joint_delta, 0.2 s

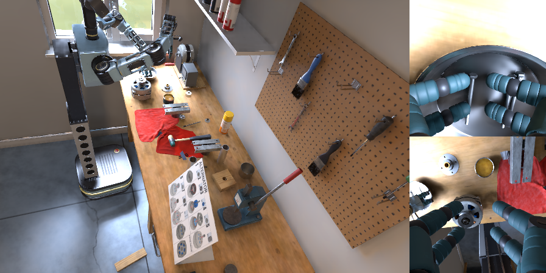R joints 113 10 -92 71 111 -99 164, 489 -3 387, 0 0 -100, -21 -98 0, 34, tips 19 -25 131, 19 25 131, -19 24 131, -19 -25 131. L joints 85 52 -123 93 -96 53 139, 449 290 9, 0 -1 -100, -10 99 -1, 15, tips 19 15 109, 19 -15 108, -19 -16 108, -19 16 108. Torso joints 860. Base. Camera -85 -1414 1281, 41 55 -72, 89 -42 19

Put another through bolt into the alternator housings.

R500499500497500499498501t500500500i500500500m500500500r500500500 L495492497497494499507501t500498500i500500502m500500500r500499502 B500500500
